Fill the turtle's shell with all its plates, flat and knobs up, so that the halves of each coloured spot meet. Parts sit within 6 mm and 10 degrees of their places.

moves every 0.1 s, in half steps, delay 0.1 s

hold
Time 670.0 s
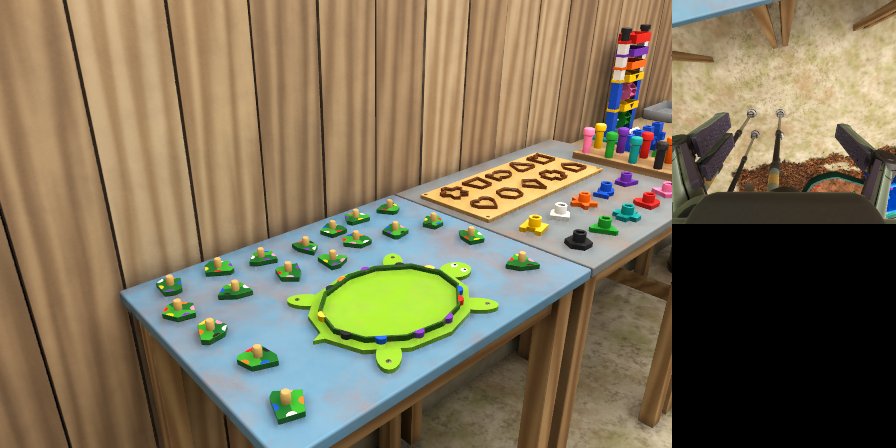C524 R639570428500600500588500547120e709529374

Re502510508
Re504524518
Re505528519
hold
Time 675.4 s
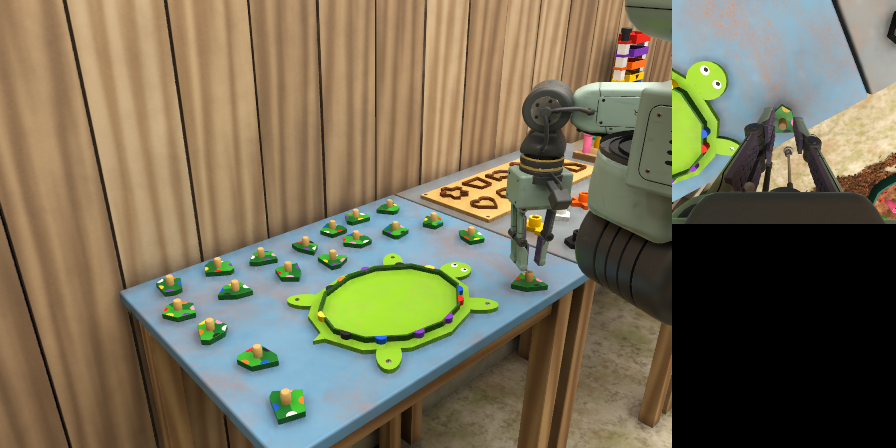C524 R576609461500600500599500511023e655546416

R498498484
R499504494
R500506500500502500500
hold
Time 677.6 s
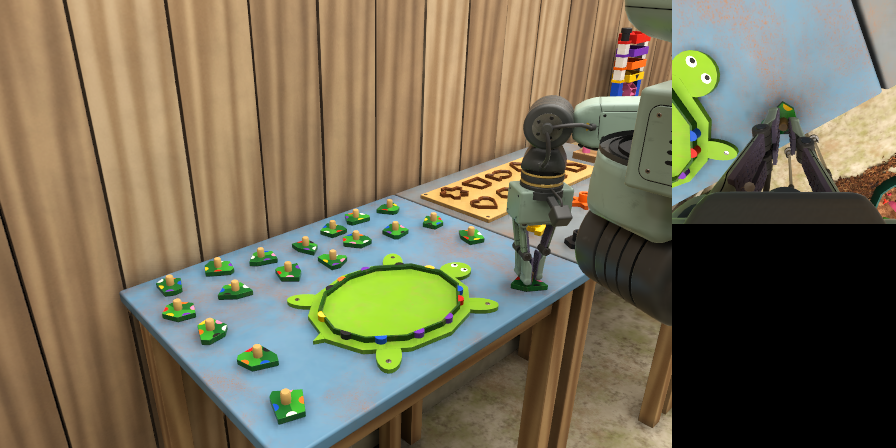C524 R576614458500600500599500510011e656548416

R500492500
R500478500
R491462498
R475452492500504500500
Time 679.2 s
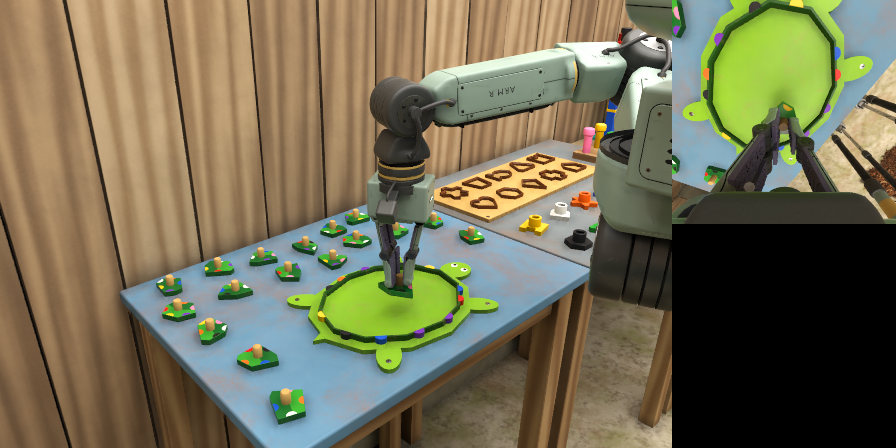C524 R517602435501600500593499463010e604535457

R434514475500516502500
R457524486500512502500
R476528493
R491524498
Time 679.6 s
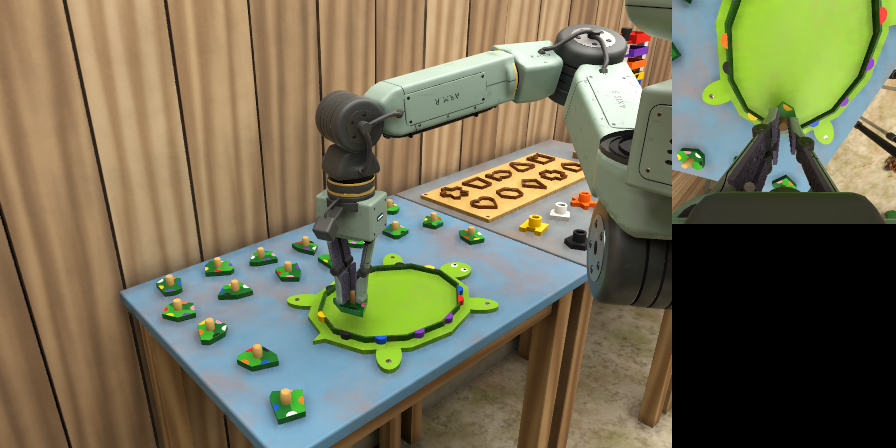C524 R502605429501600500587499451010e586534461

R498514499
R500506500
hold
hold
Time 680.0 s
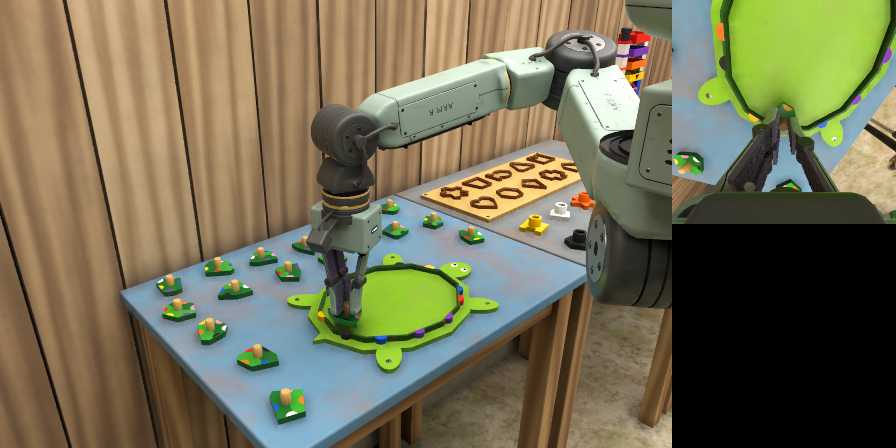C524 R501609429500600500587500450010e584535462

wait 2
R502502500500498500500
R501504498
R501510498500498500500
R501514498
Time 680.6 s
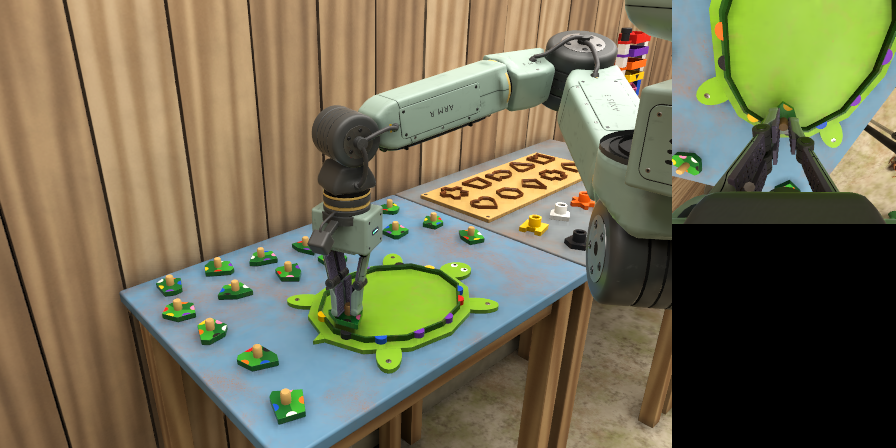C524 R501609429500600500587500451010e585536462

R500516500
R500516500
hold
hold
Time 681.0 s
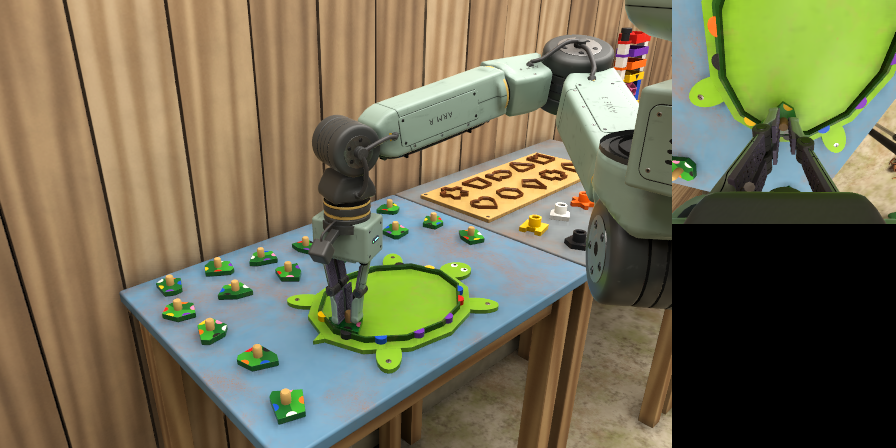C524 R501612428500600500587500452010e584537462

R500502500
hold
R500502500500500500512
hold
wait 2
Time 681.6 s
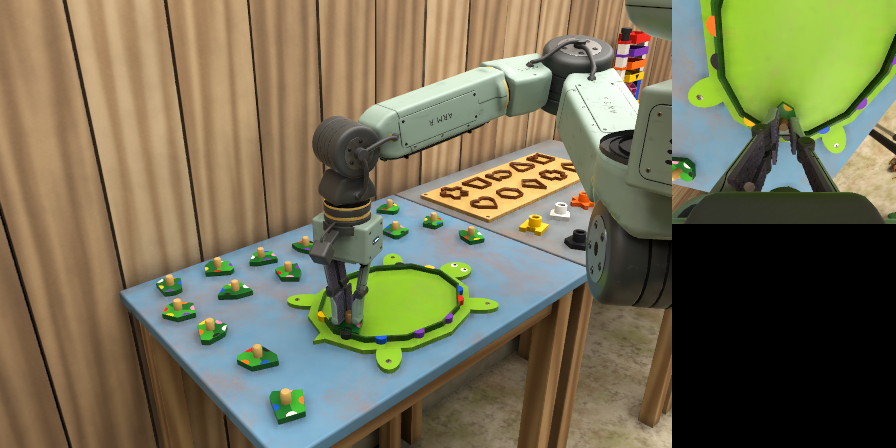C524 R501613428500600500588500452014e584537462

hold
hold
R500498500
R500484500
R499470502
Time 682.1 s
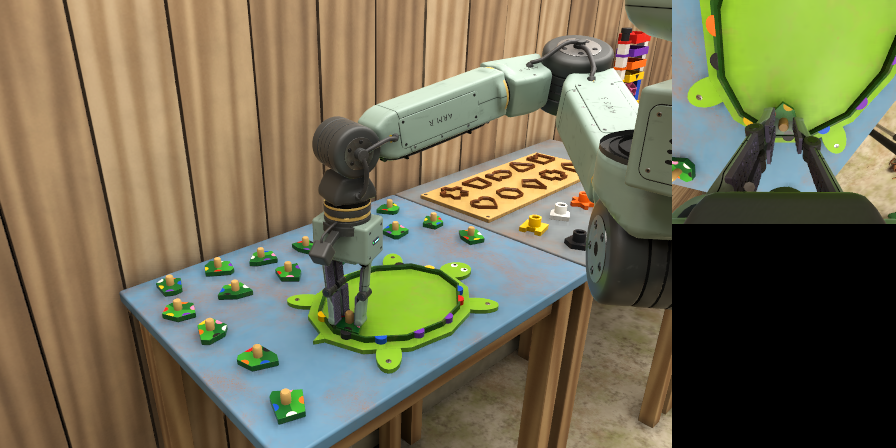C524 R501613428500600500588500452023e584537462

R488468511500502500500
R472474521500504500500
R452484538500510500500
R435490555500514500500
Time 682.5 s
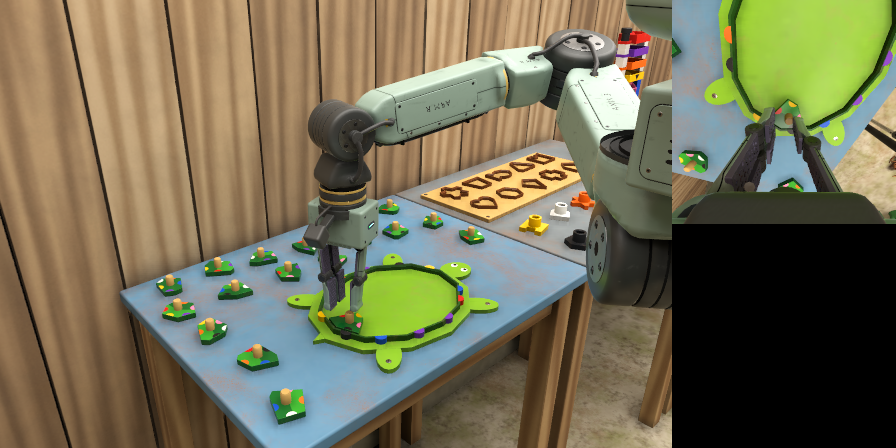C524 R499607430500600500587500450023e583535462

R418492569500516500500
R408494578500518500500
R402496581502518500500
R402498581502518500500
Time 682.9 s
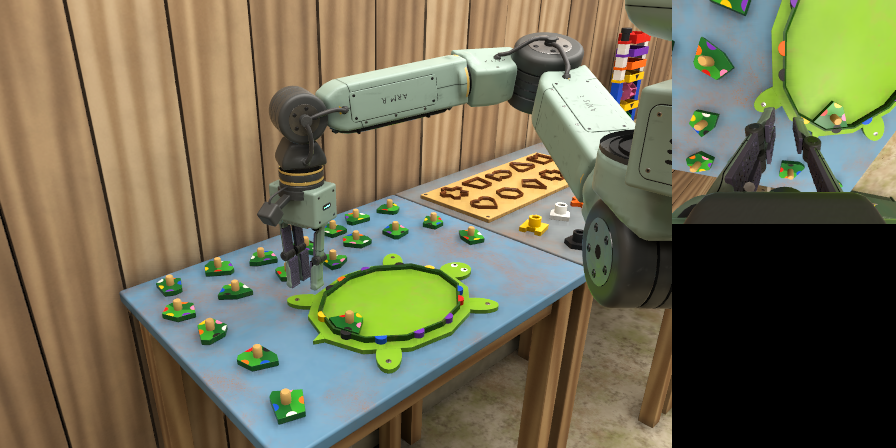C524 R483605444500600499581499441023e571536462

R402500581502518501500
R402504581502520501500
R402506581502520501500
R406510578502518501500
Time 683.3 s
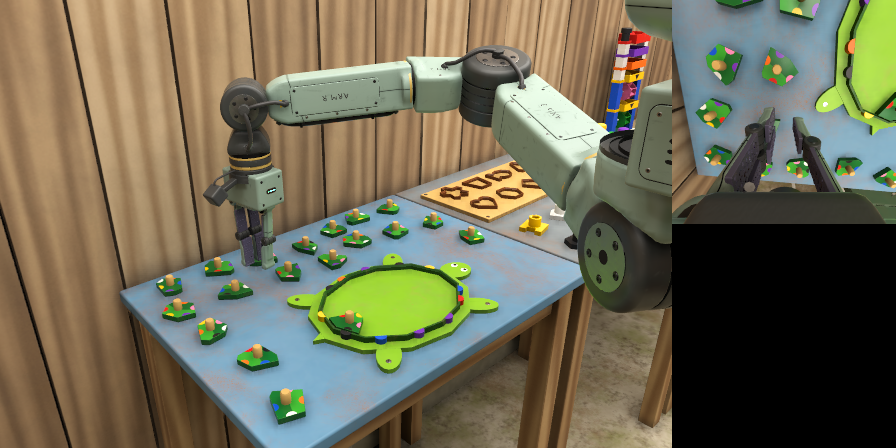C524 R463605460501600499572499431023e553540460

R420510569502516501500
R434510553502512501500
R457508535503508503500
R473510523502506501500
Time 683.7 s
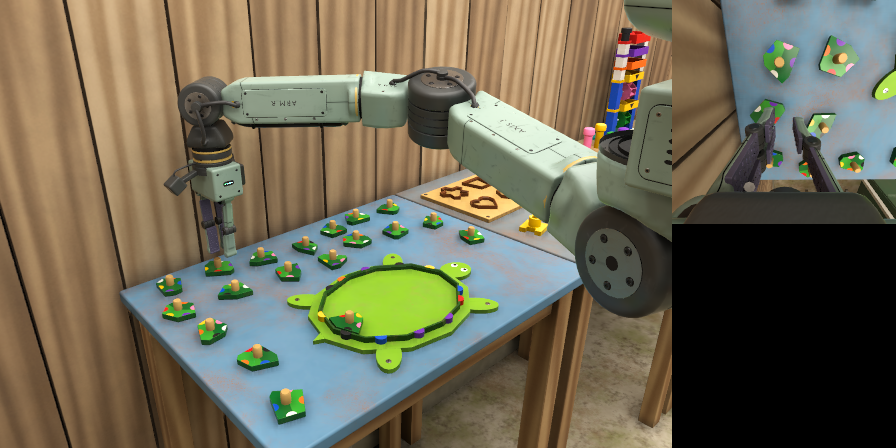C524 R447606474501600499564498423023e534546454

R488512511
R497510503
R500506500
hold
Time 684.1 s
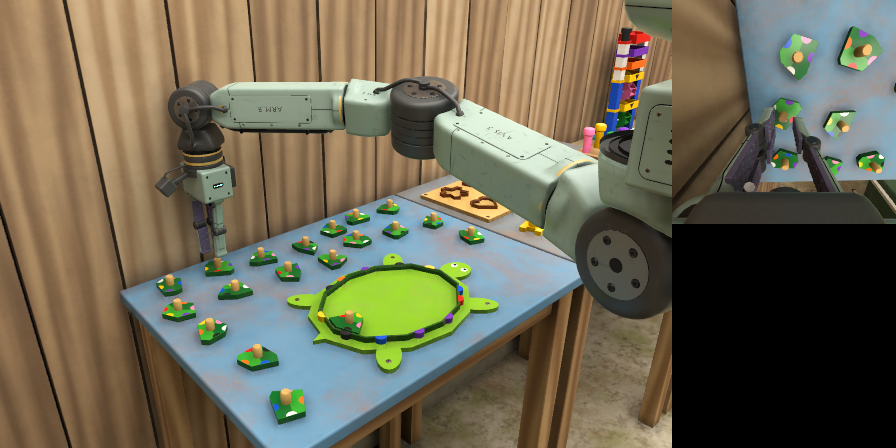C524 R443609477501600500562499422023e529548452

R500502500
hold
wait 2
R498512500
R498524500
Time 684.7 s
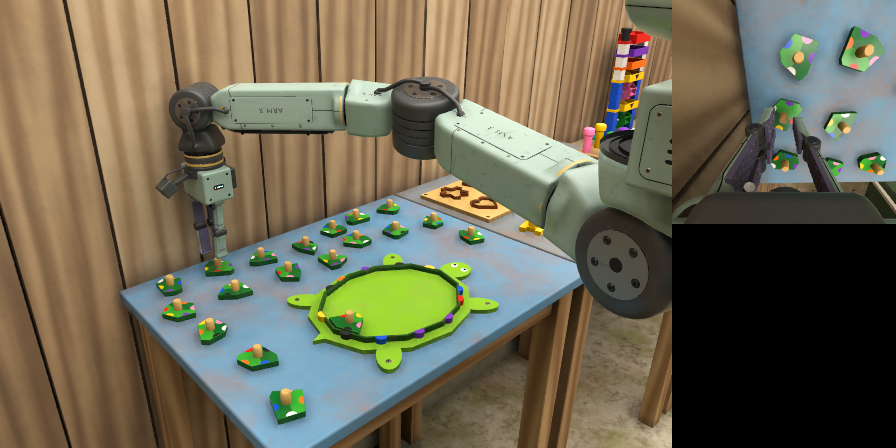C524 R443609477501600500562500422023e530548452

R500528500
R500520500500500502500
R500510500
hold
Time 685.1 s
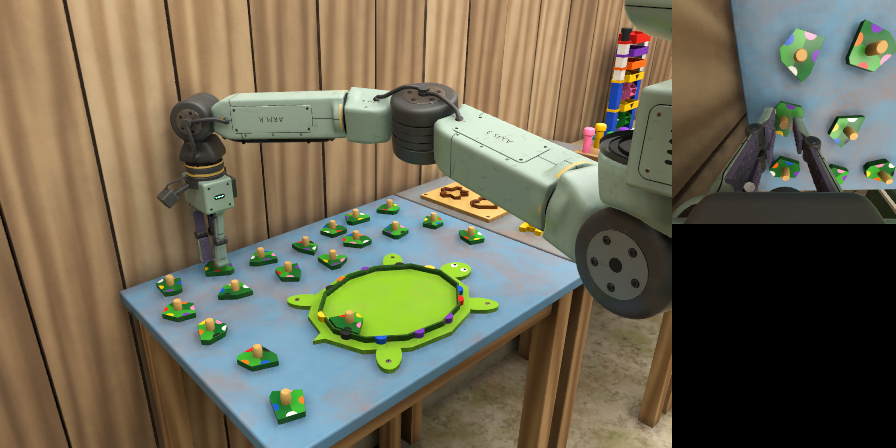C524 R443614477500600500562500422023e530551453

hold
hold
R500500502500500500485
hold
R500500500
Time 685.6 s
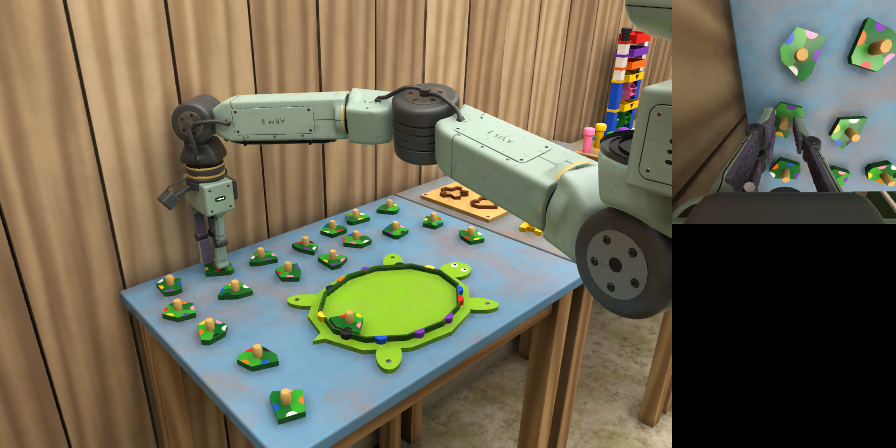C524 R443614477500600500562500422022e530551453

hold
hold
hold
R500492500500500500496
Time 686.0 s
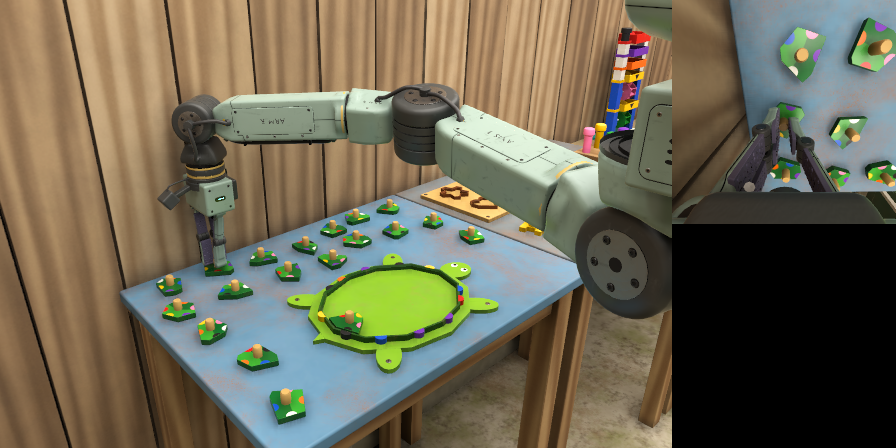C524 R443614477500600500562500422011e530551453

R500478500500500500504
R507462494
R521450485500498500500
R541452472500496500500
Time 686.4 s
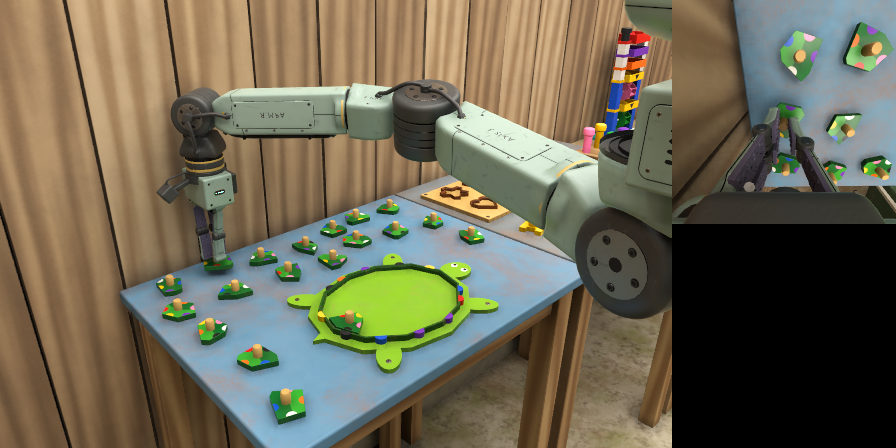C524 R443610477500600500562500422011e531549453

R563462454500494498500
R583478441498492499500
R598488429498490499500
R609494422498490499500
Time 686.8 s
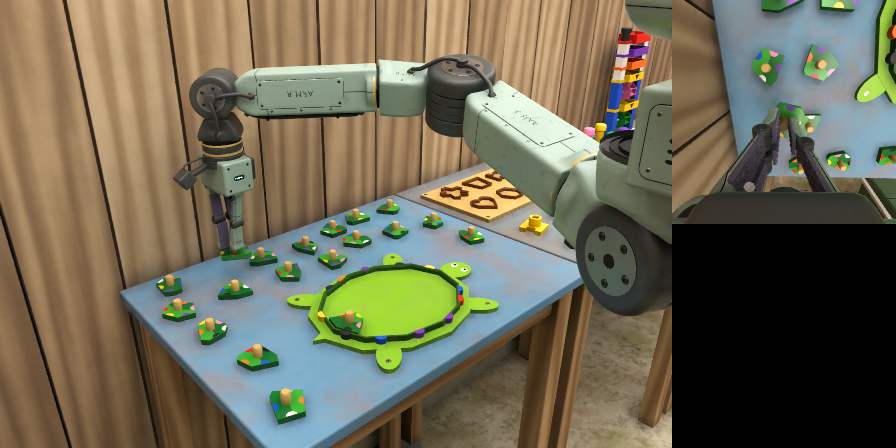C524 R455602469500600501565501424011e545541458

R610498420498490499500
R610502420498490499500
R608506421498490499500
R596508428498490499500e580514508
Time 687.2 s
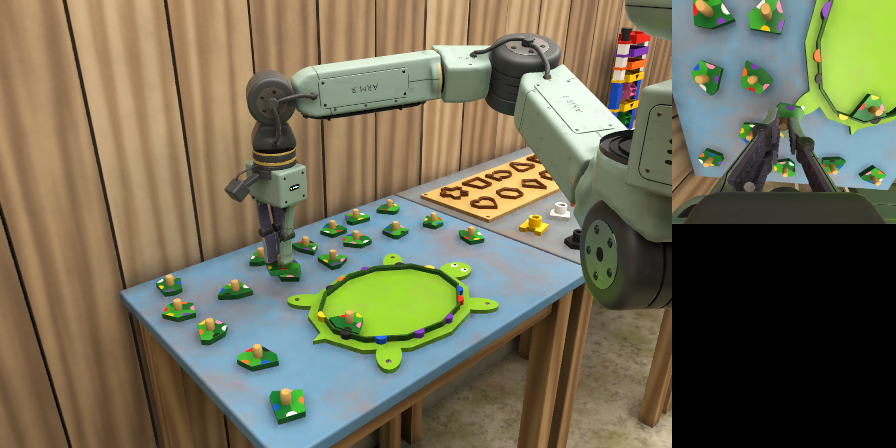C524 R478601452499600501570501429011e568535462

R582508439498492499500e563526507
R562514456497494497500e547522505
R537524473
R519528485498498499500
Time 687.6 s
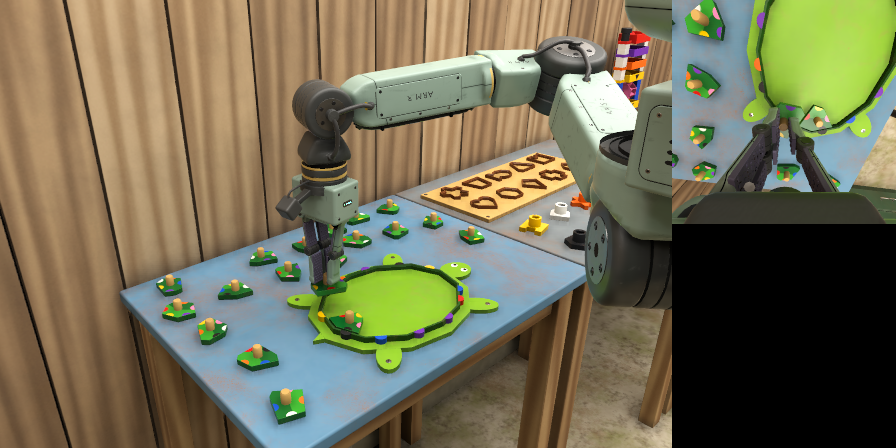C524 R495603440499600501574501433011e582538462

R507524494
R501514498
R500508500
hold
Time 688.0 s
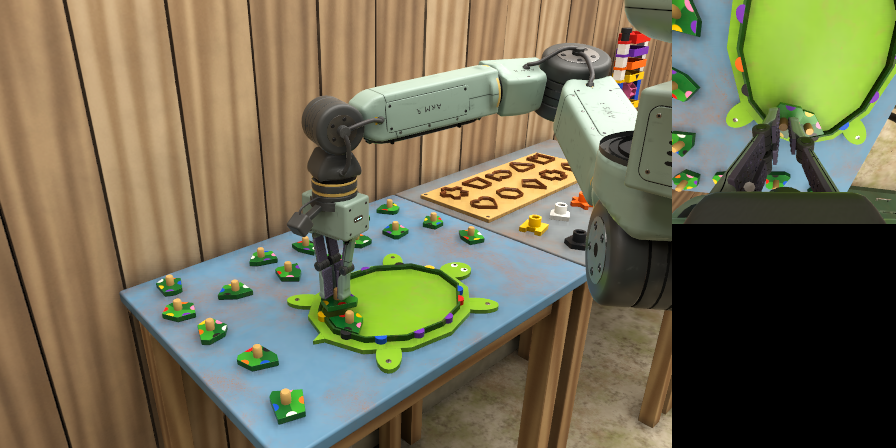C524 R497608438500600500575500434011e584540463

hold
hold
R502500500500502500500
R502502500500504500500
R502508500
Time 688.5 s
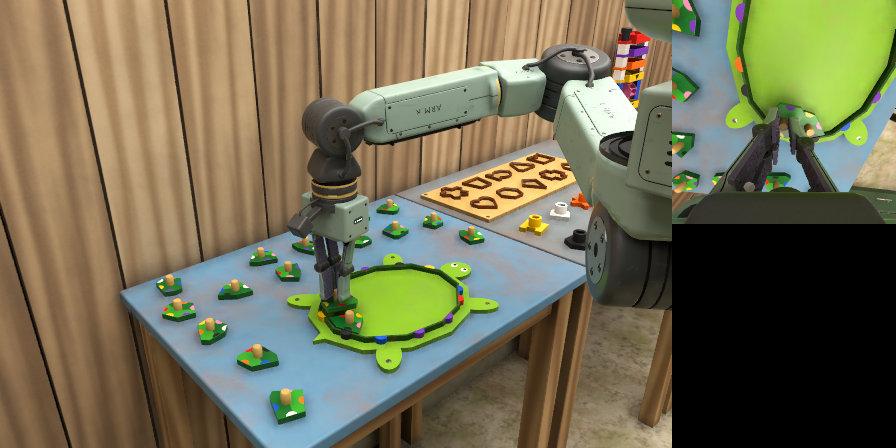C524 R497608438500600500575500433011e584540463

R500516500
R500518500
R500516500
R500510500
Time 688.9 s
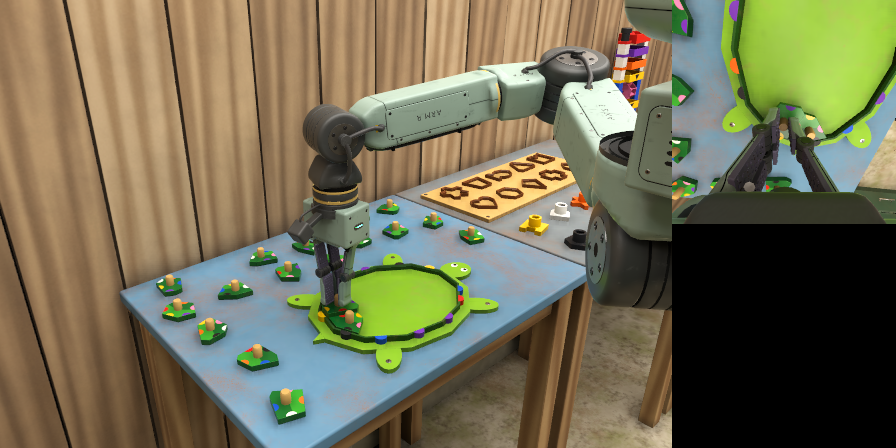C524 R497611438500600500574500433011e584541463

hold
hold
R500502500500500500512
hold
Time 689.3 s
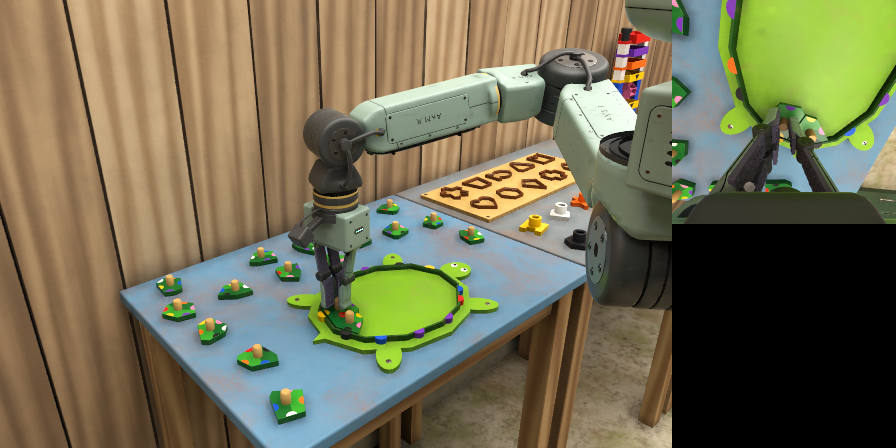C524 R497612438500600500574500433011e584542463

hold
hold
hold
hold
R500490500
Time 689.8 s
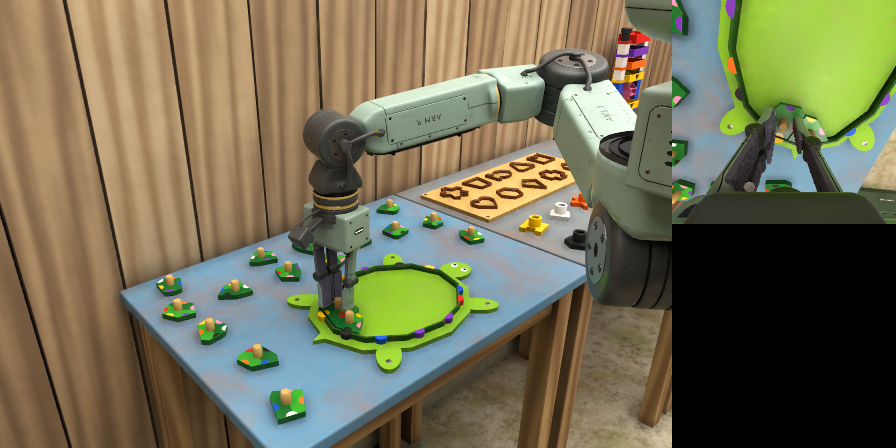C524 R497612438500600500574500433023e584542463

R500474500
R493468504502504500500
R480474509500508500500
R459484518500514500500
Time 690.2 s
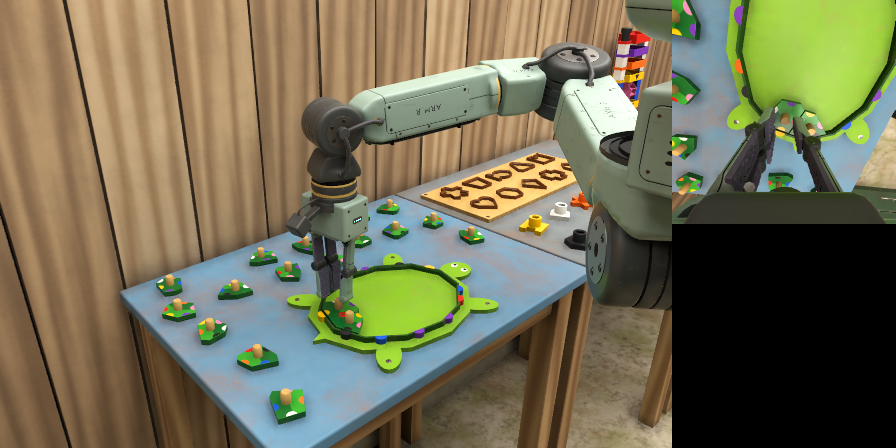C524 R496608438500600500573500431023e584540463

R435490528500520500500
R416494537500528500500
R401496542500534500500
R392498546500536500500
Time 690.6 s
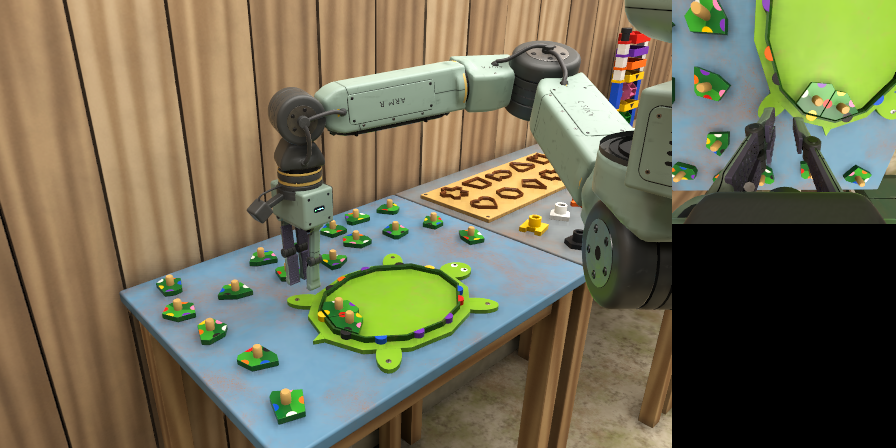C524 R482605445500600499560499420023e573539463

R392502546502536501500
R400504545502534501500
R418508536502528501500
R440508525500520502500
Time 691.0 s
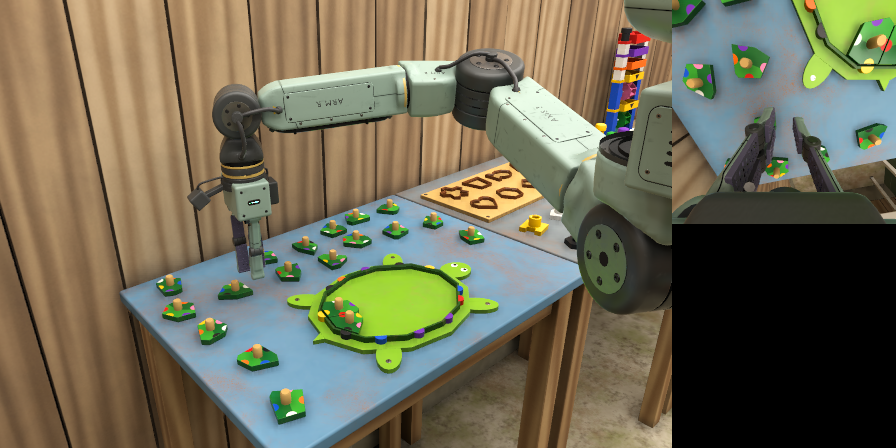C524 R461606454501600499539499408023e553541460

R463508515500512502500
R480510509502508501500
R493512504
R499510502
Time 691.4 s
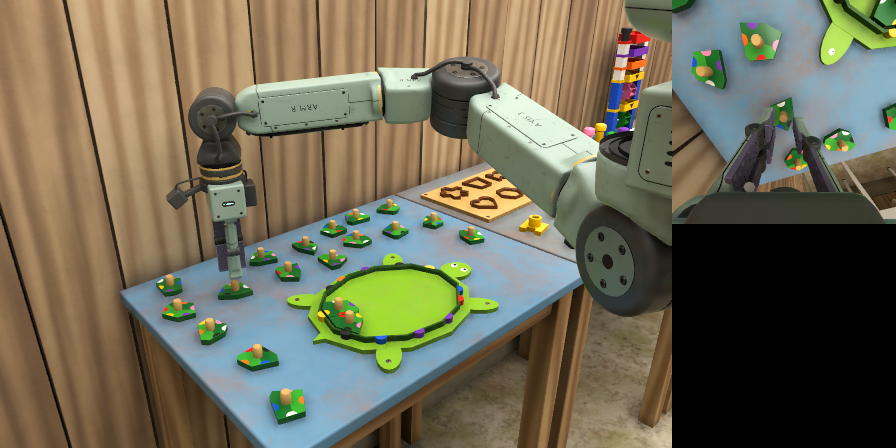C524 R454608457501600500531500405023e544543458

hold
R500502500
hold
hold
hold
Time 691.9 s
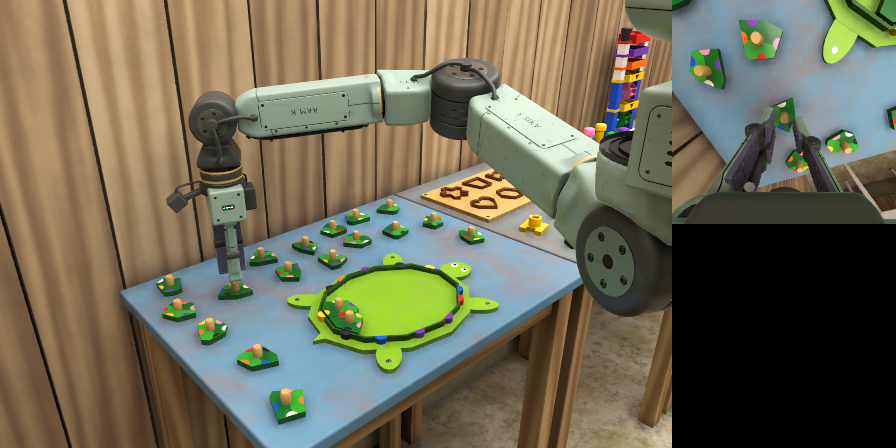C524 R454609457500600500531500405023e544543458

R500512500
R500524498
R500526498
R498518499
R500510500
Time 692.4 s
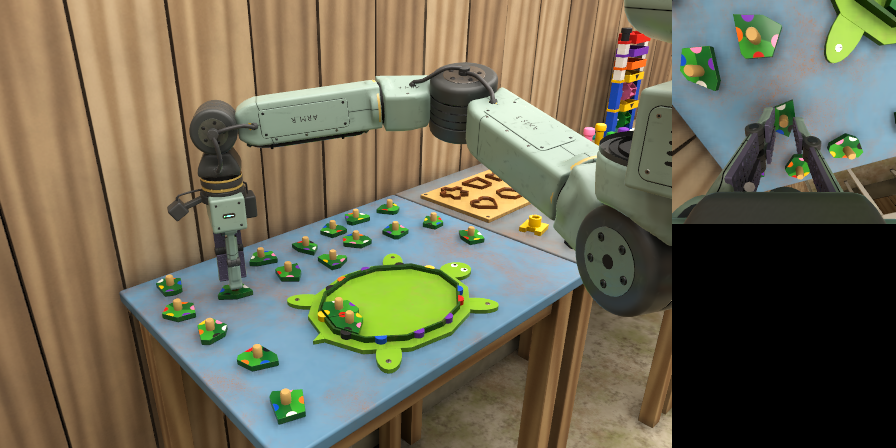C524 R454613457501600500531500405023e544545458

hold
hold
hold
R500500500500500500485
hold
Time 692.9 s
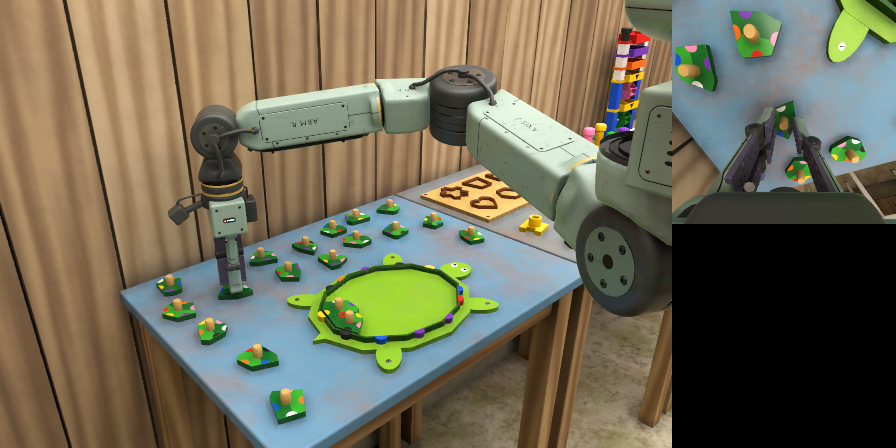C524 R454614457500600500531500405023e544546459

hold
hold
hold
hold
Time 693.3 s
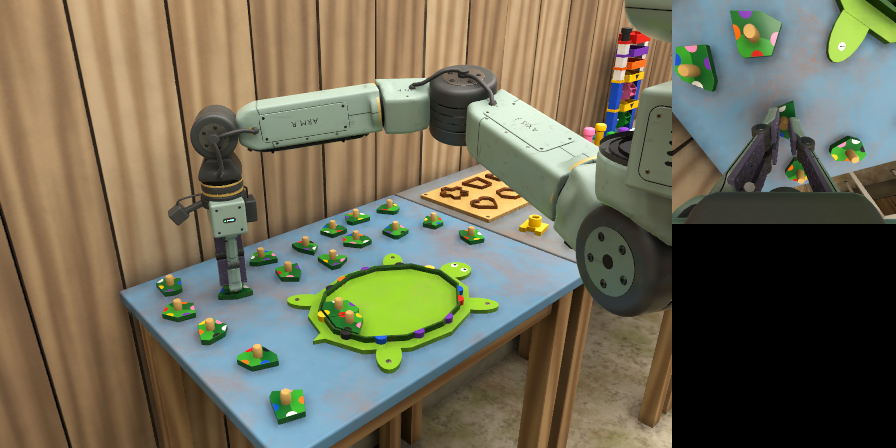C524 R454614457500600500531500405011e544546459

R500498500500500500496
R500486500
R500470500
R506456499500510500500
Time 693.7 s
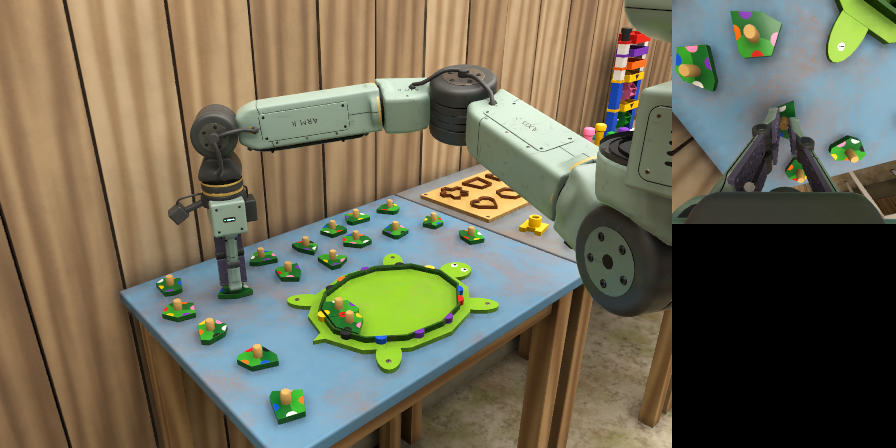C524 R454613457500600500531500405011e544545459

R516450496500524500500
R530454495500544500500
R541466492500560500500
R551480490498574500500
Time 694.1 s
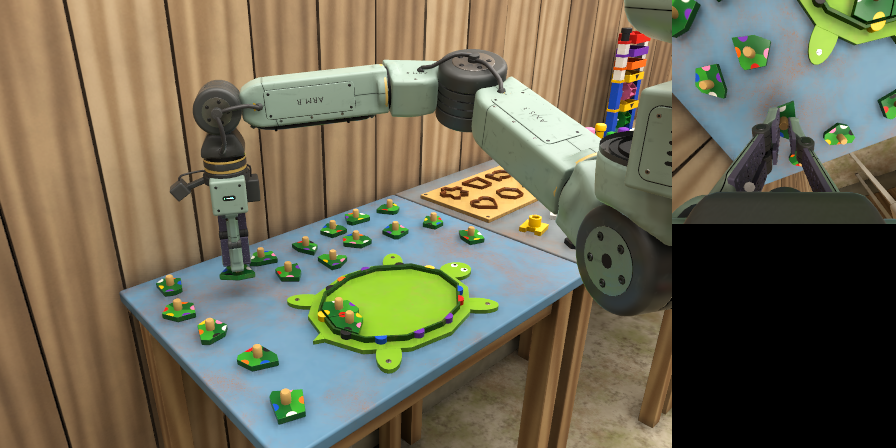C524 R457604456500600501515501401011e547540458

R557488488498584500500
R559494490500590500500e557496513
R559496488500590498500e555506514
R559500488498590499500e555514514
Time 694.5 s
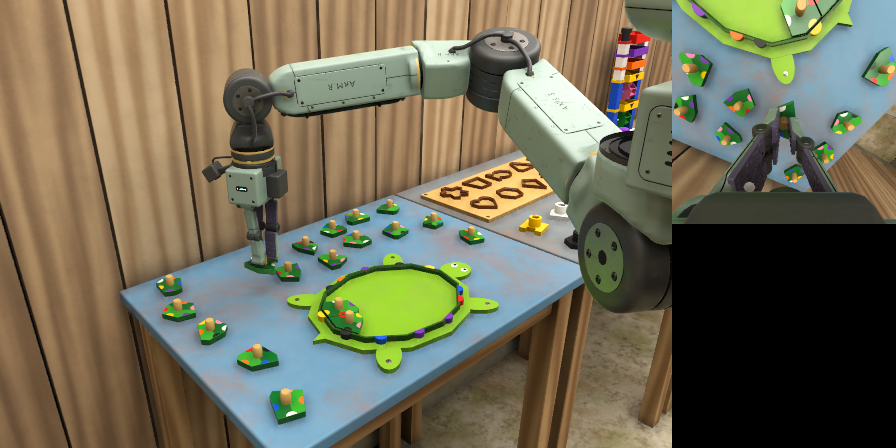C524 R468600454499600501459500409011e559534460

R559500490498590499500e555500507
R559502490500590500500e559500506
R561504487500590498500e553506506
R559508488500590498500e556502503
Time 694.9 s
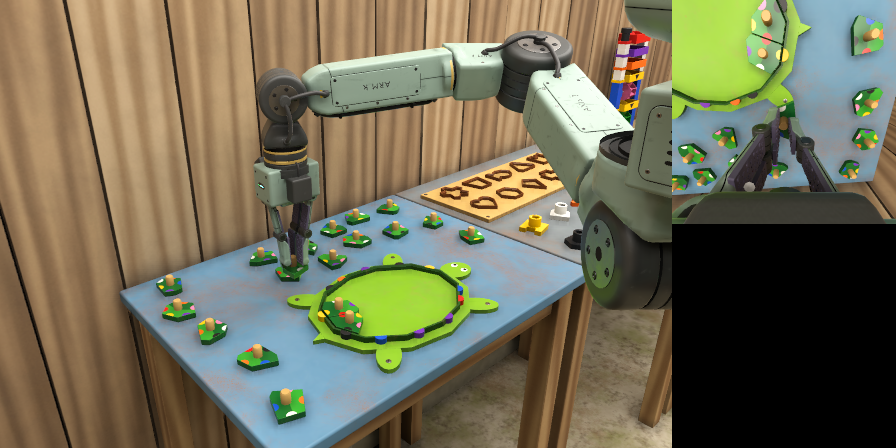C524 R481600451500600500413500452011e571535462

R557510490500588498500
R549508490500576500500e546490495
R539510491500558500500e538518503
R526520496498540500500e524528507
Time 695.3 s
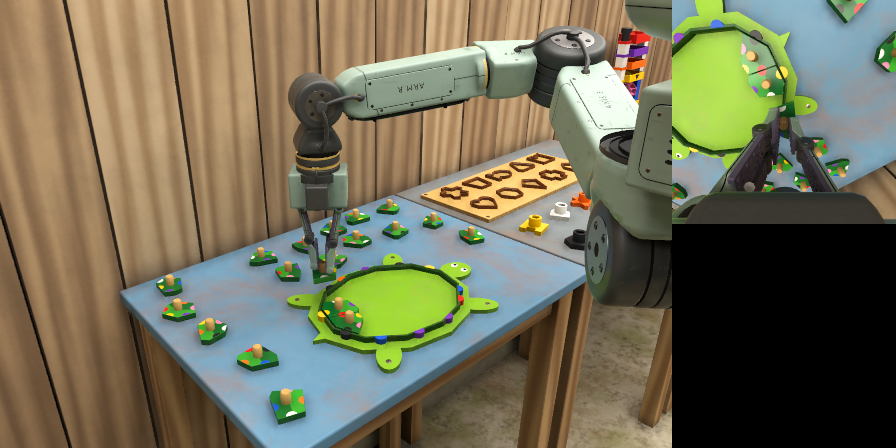C524 R492602449500600501400500509011e582534461

R516528498498524499500e512520505
R506526499500512498500e503510503
R502520500
hold
